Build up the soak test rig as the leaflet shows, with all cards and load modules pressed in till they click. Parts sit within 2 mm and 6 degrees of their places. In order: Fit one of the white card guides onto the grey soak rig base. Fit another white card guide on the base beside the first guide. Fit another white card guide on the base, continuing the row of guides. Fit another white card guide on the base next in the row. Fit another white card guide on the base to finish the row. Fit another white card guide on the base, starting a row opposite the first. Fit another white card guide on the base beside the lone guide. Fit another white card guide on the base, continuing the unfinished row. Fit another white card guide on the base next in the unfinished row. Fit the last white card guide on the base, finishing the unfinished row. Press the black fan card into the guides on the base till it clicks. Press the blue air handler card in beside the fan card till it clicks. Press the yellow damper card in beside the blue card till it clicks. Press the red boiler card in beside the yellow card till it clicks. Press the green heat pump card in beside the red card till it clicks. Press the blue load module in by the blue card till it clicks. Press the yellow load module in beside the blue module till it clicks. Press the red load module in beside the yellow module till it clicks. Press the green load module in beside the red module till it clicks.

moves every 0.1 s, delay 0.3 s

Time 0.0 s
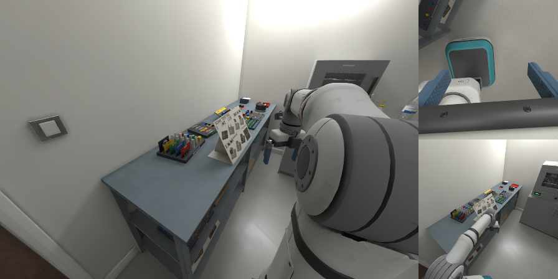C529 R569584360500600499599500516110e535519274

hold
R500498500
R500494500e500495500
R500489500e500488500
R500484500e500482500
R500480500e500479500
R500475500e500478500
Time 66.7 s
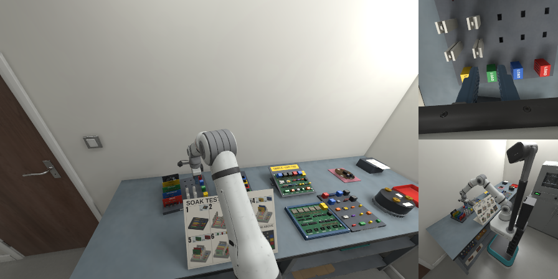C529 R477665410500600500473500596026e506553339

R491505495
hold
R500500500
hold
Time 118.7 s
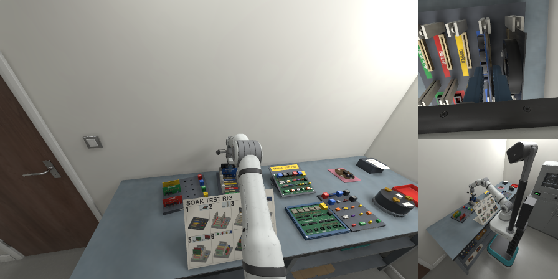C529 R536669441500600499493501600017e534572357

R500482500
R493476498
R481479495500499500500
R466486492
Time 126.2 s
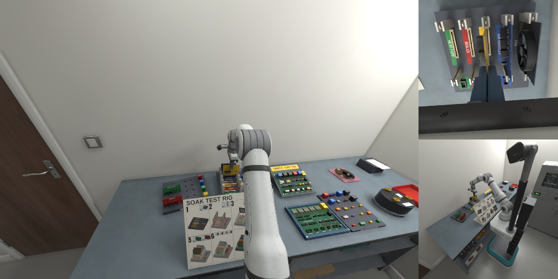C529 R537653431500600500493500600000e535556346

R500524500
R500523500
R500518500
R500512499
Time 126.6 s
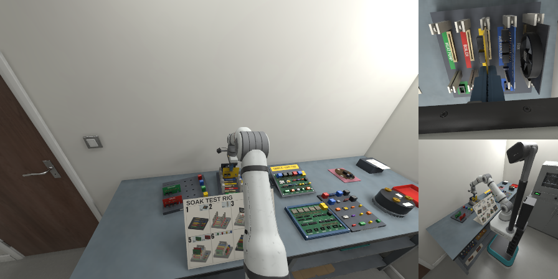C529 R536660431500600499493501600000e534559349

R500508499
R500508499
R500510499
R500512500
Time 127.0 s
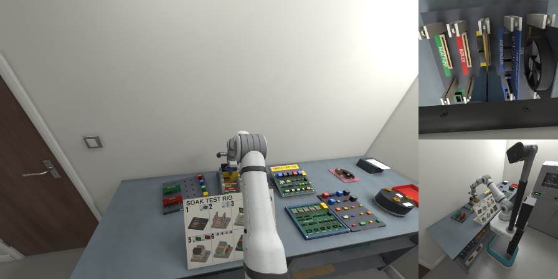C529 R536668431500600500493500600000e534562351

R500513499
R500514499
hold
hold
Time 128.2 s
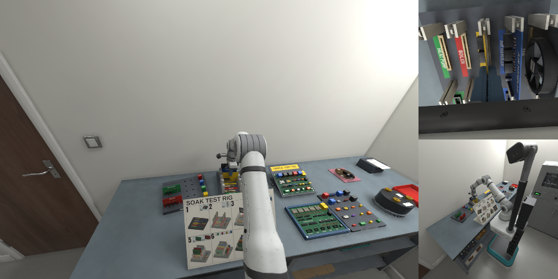C529 R536669431500600500493500600000e535562351

hold
hold
hold
R500493500
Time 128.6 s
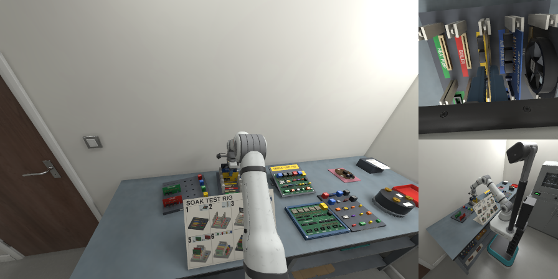C529 R536669431500600500493500600010e535562351

R500482500
R494476497
R482481491
R468487484500498500500
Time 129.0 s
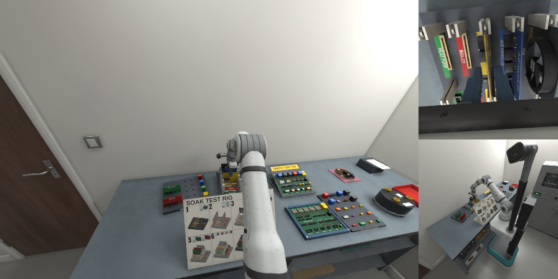C529 R536668431500600500493500600017e535562351

R457491480500497500500
R452493477500497500500
R451495476500496500500
R451497476500496500500
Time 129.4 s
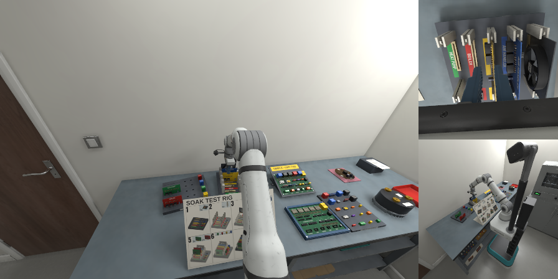C529 R527660427500600500491500600017e529554345

R450498476500496500500
R450498476500496500500
R450499476500496500500
R450500476500496501500
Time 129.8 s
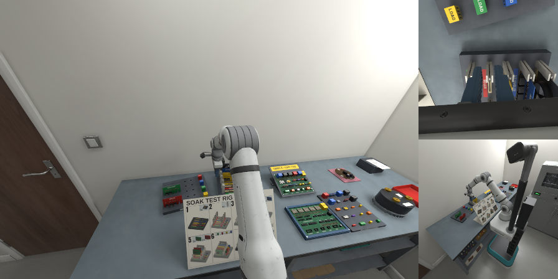C529 R509658418501600500487500599017e521549340

R451502476499496501500
R451502477499496501500
R450503476500496500500
R450505476500496500500
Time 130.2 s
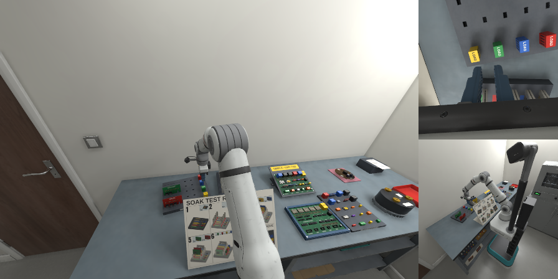C529 R488658408501600501481500598017e511546334

R451508476500496500500
R453511478500496501500
R455515479500496501500
R464516482
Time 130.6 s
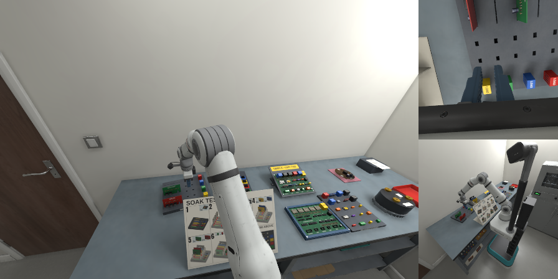C529 R468659398501600500475500597017e501546330

R477516489
R489513494
hold
hold
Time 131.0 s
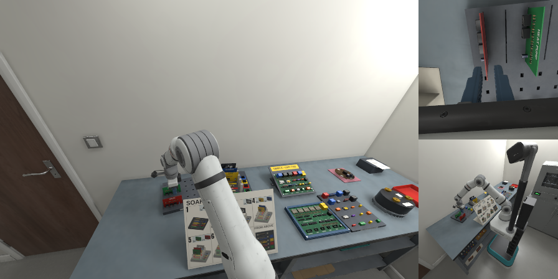C529 R449665389500600501471500596017e492549328

hold
hold
R500508499500499500500
R500515498501499500500
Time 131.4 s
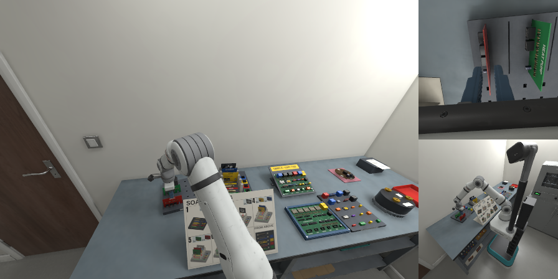C529 R446668387500600500471500596017e489551328

R500519498
R499516500
R500511500
R500506500
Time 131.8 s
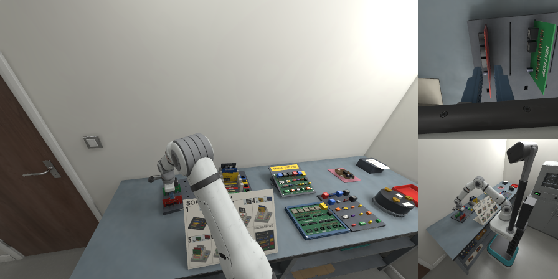C529 R447672387500600501470499595017e488553330

R500502500
hold
R500500500500500500484
hold
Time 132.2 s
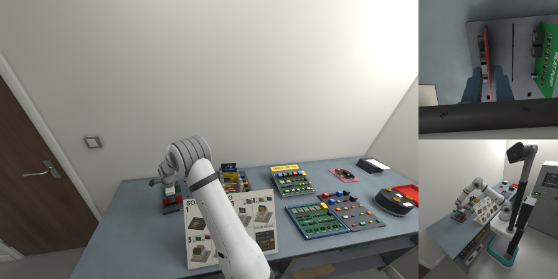C529 R446676387500600501470499595017e487555331

hold
hold
hold
hold
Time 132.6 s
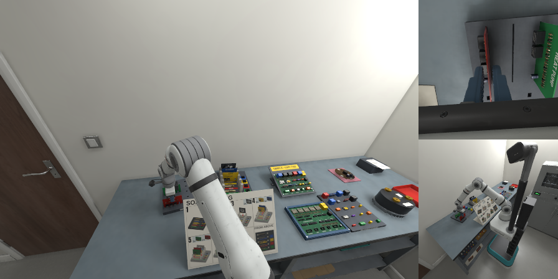C529 R446677387500600501470499595003e487555331

R501498499
R501490499
R501479500
R505468501
R512462504
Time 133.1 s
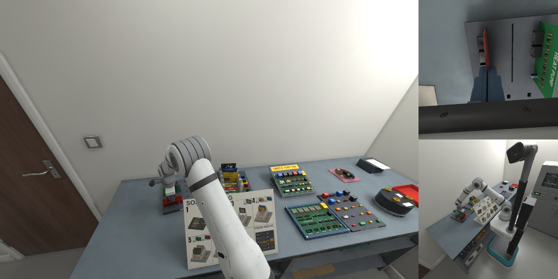C529 R446677387500600502470499595000e487555331

R526463509500501500500
R538467514500502500500
R546473517500503500500
R549478518500504500500
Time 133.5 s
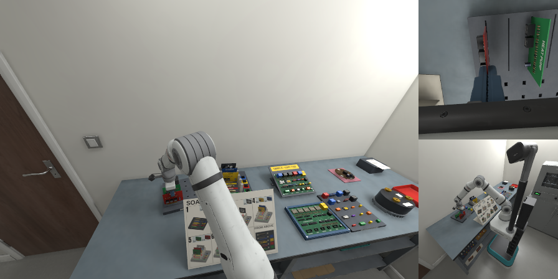C529 R449665388500600501470499595000e491549327

R551483518499504500500
R552486519499504500500
R552489520500504500500
R552492519500504499500
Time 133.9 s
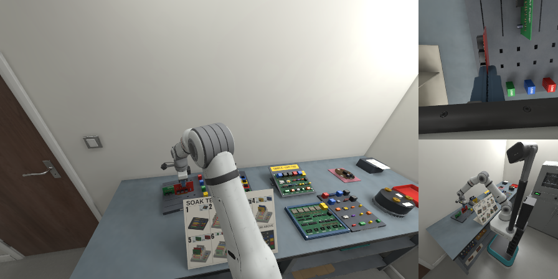C529 R469652395500600501475499597000e505541326

R553494519500505499500
R553495520500505499500
R554497520500504500500
R553499519500504500500
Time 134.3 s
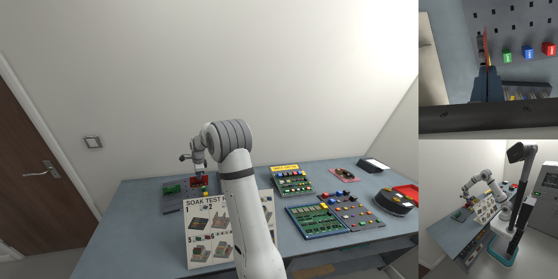C529 R488649403500600500480499598000e513540327

R553500519500504500500
R553501519500504499500
R552503519500504499500
R547507517500504499500
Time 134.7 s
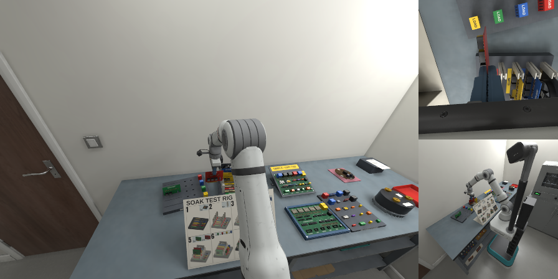C529 R510647411499600500486500599000e523541331

R535511512
R521512507
R509507504
hold
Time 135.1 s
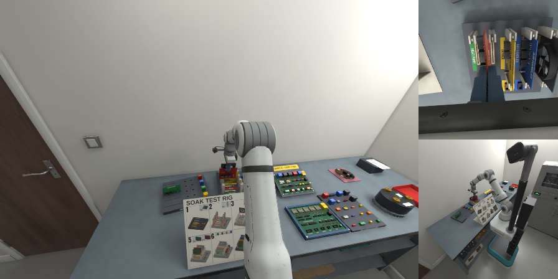C529 R532649419500600500492500600000e532546337

hold
hold
hold
R499503499500501500500
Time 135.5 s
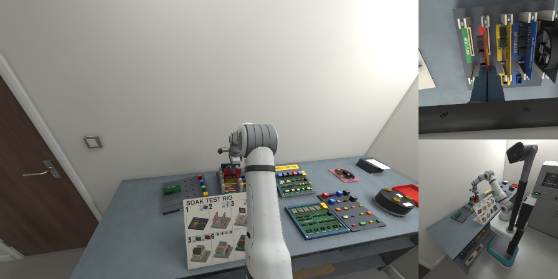C529 R538652421500600500492500600000e535548340

R499505499
R499508499
R499510500
R500517500
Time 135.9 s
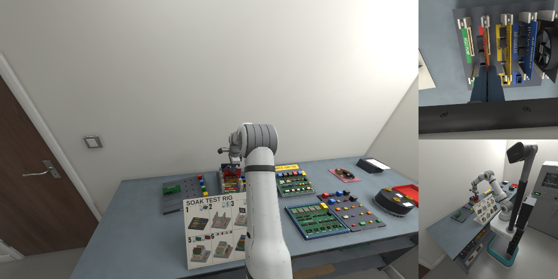C529 R537653421501600500493500600000e535548340

R500522500
R500525500
R500523500
R500517499
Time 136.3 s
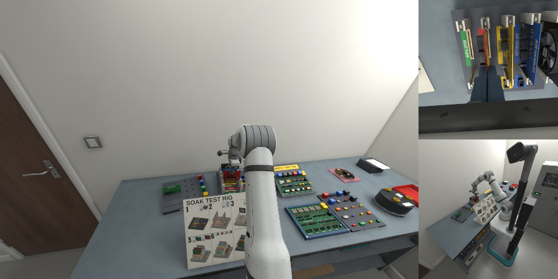C529 R537659421501600500493500600000e535551343

R500511499
R500508500
R500508499
R500511499
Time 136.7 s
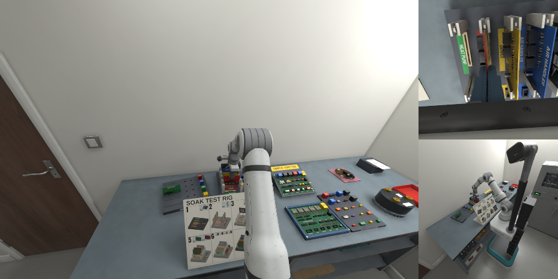C529 R537667421500600500493500600000e535554345

R500513499
R500514499
R500514499
hold
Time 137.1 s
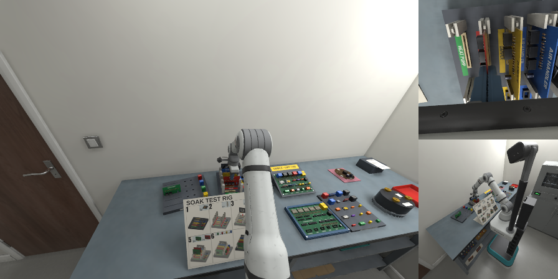C529 R537669421500600501493499600000e535555346

hold
R500506500
R500500500
R500498499
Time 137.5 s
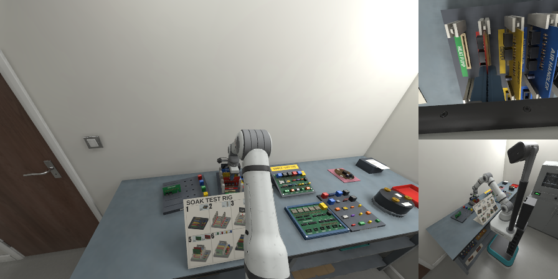C529 R537669422500600501493499600000e535555347

R500498499
hold
hold
R500498499499500500516
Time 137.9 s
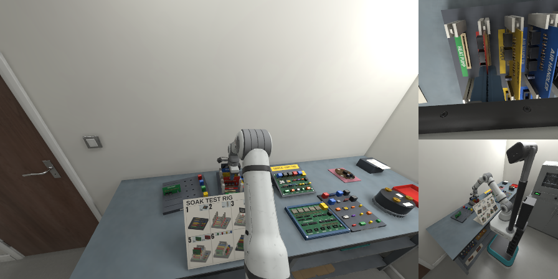C529 R537669421500600500493500600000e535555346

hold
hold
R500498499500500500500
hold
hold
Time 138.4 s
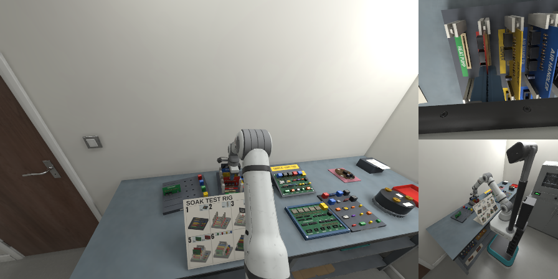C529 R537669421500600500493500600000e535555346

hold
hold
R500494500
R500482500
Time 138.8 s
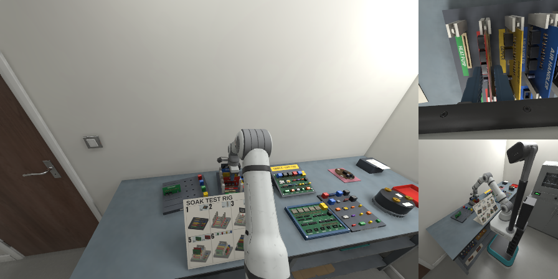C529 R537669421500600500493500600017e535555346

R493477499
R481481497
R466487495500498500500
R455491494500497500500
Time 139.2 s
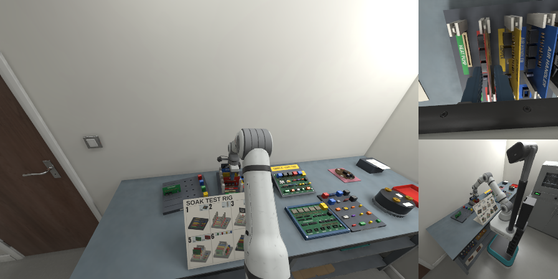C529 R537666421500600500493500600017e535554344

R448493493500497500500
R446495493500496500500
R446497493500496501500
R446498493500496501500
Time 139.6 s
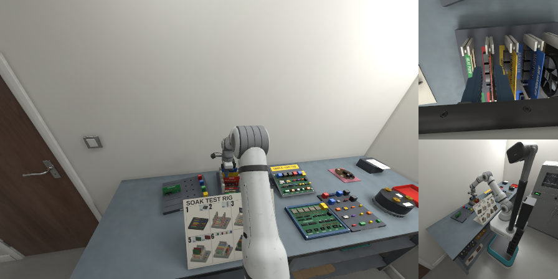C529 R522659419501600500491500600017e526549340

R446498493500496501500
R446499493500496500500
R446500493500496500500
R446501493500496500500
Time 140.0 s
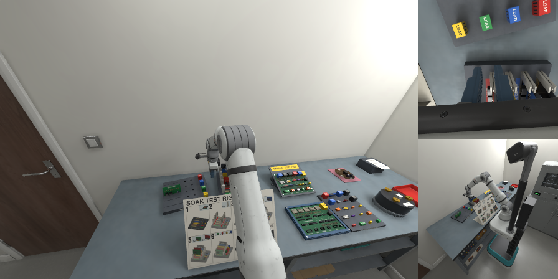C529 R502658416500600500486500599017e518549339

R446502493500495501500
R447504493500495501500
R447506493500496501500
R447508494500497500500
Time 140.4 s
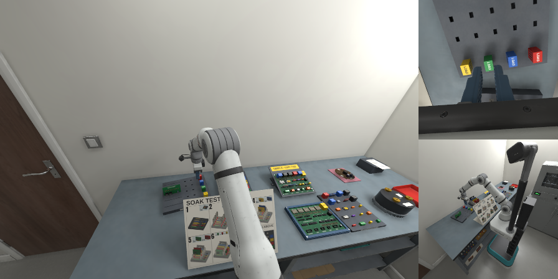C529 R479658413501600500480500598017e507551338

R449511494500497500500
R452515494500497501500
R461516495500497501500
R475516496
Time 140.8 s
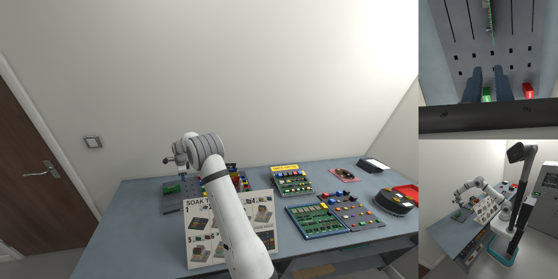C529 R454661410501600500473500596017e492559338

R488512498
hold
hold
hold
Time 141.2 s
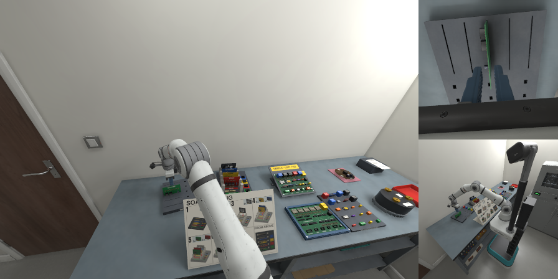C529 R441667408500600500470500595017e486565339

R500500500
R500502500
R500508499501500500500
R501515499
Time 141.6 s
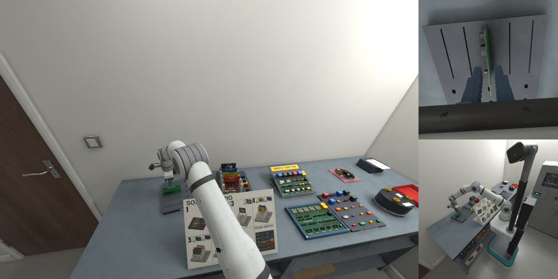C529 R440668408500600500470500596017e485566340

R501518499501500500500
R501517500
R500511500
R500506500
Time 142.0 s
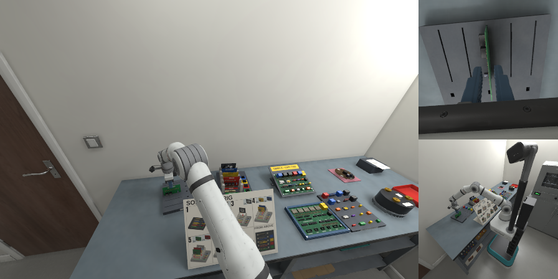C529 R440672408500600501470499596017e485567340

hold
hold
R500500500500500500484
hold
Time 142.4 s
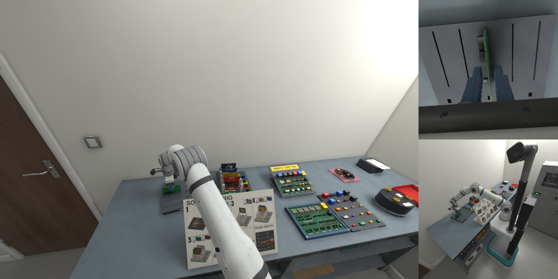C529 R440677408500600502470498595017e484569341

hold
hold
R500498499
R500490499
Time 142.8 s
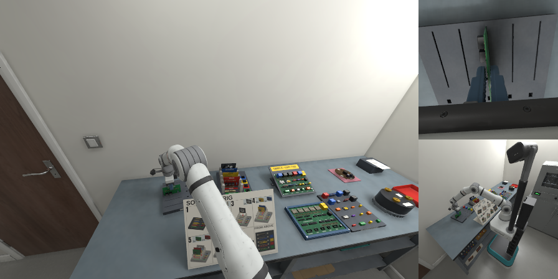C529 R440677408500600502470498595001e484569341

R501479499
R506468499
R514462500
R528461501500501500500
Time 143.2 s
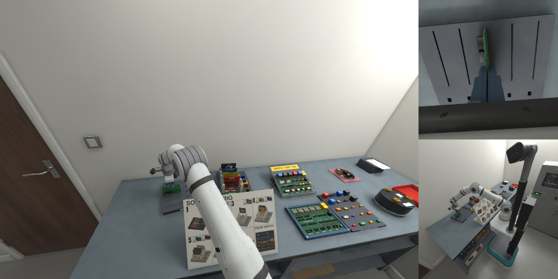C529 R440674408500600502470498596000e485569341

R541465501500502500500
R550472501499503500500
R553478501499504500500
R554483501500504500500
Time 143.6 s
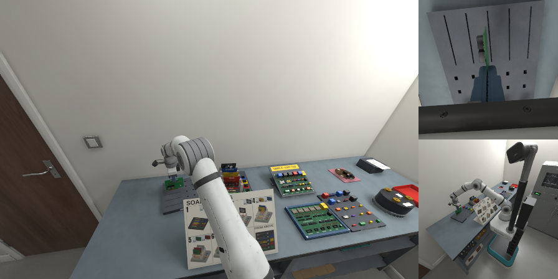C529 R448660408500600502471498596000e490559337

R555486501500504499500
R556489501500504499500
R557492501500505500500
R557494501500505500500
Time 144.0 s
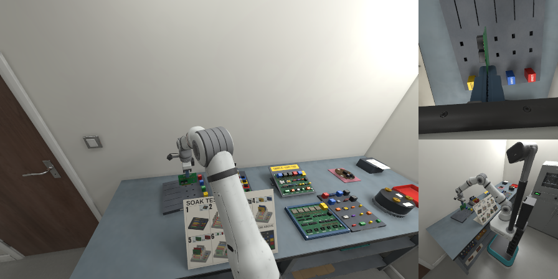C529 R470651409499600501476499597000e502549333

R557495501499504499500
R557497501499504499500
R557499502500504500500
R557499501500504500500
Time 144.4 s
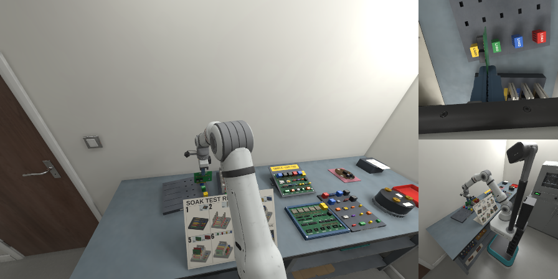C529 R497647409500600501484499599000e517542331

R557500501500504499500
R555504501500504499500
R551508501500503500500
R538511501500502500500
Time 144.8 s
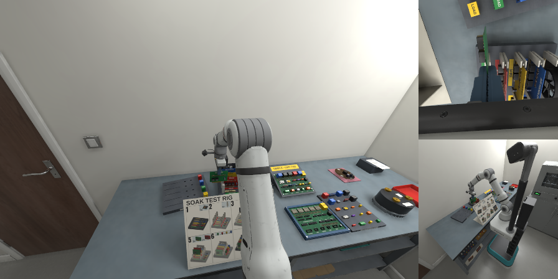C529 R518647410499600501489499599000e525540330

R523512500
R509508500500501499500
hold
R500499500
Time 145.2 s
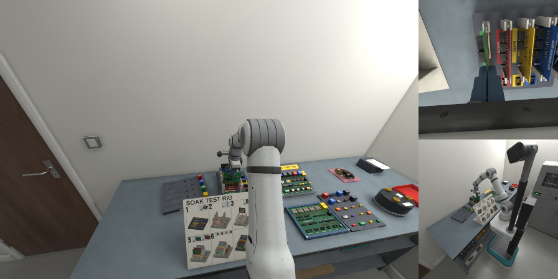C529 R537652410499600500493499600000e535542332

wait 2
R500502500499500500500
R500504500
R500507500
R500510500
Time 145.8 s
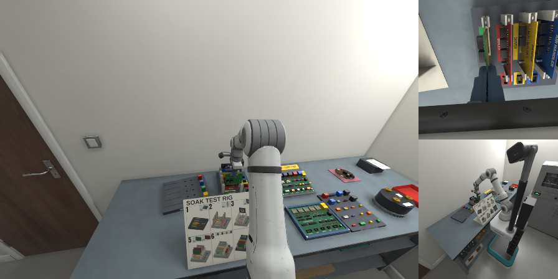C529 R538652410500600500493500600000e535542333

R500517500
R500523500
R500525500
R500523500
